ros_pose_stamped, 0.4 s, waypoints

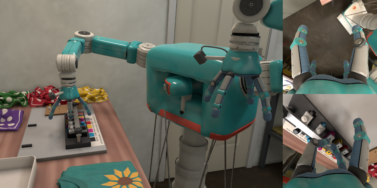R 434 -297 95, 0 1 -100, -36 -93 -1, 6, tips 0 -10 122, 75 0 122, 0 9 122, -75 0 122. L 316 332 301, 1 1 -100, 0 -100 -1, 126, tips 0 73 123, 73 0 123, 0 -73 123, -73 0 123. Base. Camera 817 598 488, -62 -73 -30, -77 64 3
right_pose: {position: {x: 0.4344, y: -0.2970, z: 0.0947}, orientation: {x: -0.983, y: 0.182, z: 0.000, w: 0.004}}
right_gripper: {position: 0.0056}
right_thumb: {thumb_x: 0.0000, thumb_y: -0.0096, thumb_z: 0.1221}
right_index: {index_x: 0.0753, index_y: 0.0000, index_z: 0.1220}
right_middle: {middle_x: 0.0000, middle_y: 0.0093, middle_z: 0.1223}
right_ring: {ring_x: -0.0754, ring_y: 0.0000, ring_z: 0.1217}
left_pose: {position: {x: 0.3165, y: 0.3324, z: 0.3010}, orientation: {x: -1.000, y: 0.001, z: -0.004, w: 0.004}}
left_gripper: {position: 0.1261}
left_thumb: {thumb_x: 0.0000, thumb_y: 0.0727, thumb_z: 0.1231}
left_index: {index_x: 0.0728, index_y: 0.0000, index_z: 0.1231}
left_middle: {middle_x: 0.0000, middle_y: -0.0728, middle_z: 0.1231}
left_ring: {ring_x: -0.0728, ring_y: 0.0000, ring_z: 0.1231}
base: {forward: 0.0000, left: 0.0000, turn_left: 0.000}

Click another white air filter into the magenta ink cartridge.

right_pose: {position: {x: 0.4347, y: -0.2979, z: 0.0918}, orientation: {x: -0.983, y: 0.181, z: -0.001, w: 0.005}}
right_gripper: {position: 0.0000}
right_thumb: {thumb_x: 0.0000, thumb_y: 0.0106, thumb_z: 0.1086}
right_index: {index_x: 0.0758, index_y: 0.0000, index_z: 0.1213}
right_middle: {middle_x: 0.0000, middle_y: -0.0184, middle_z: 0.1007}
right_ring: {ring_x: -0.0757, ring_y: 0.0000, ring_z: 0.1216}
left_pose: {position: {x: 0.3159, y: 0.3327, z: 0.3011}, orientation: {x: -1.000, y: 0.000, z: 0.000, w: 0.000}}
base: {forward: 0.0001, left: 0.0000, turn_left: 0.000}
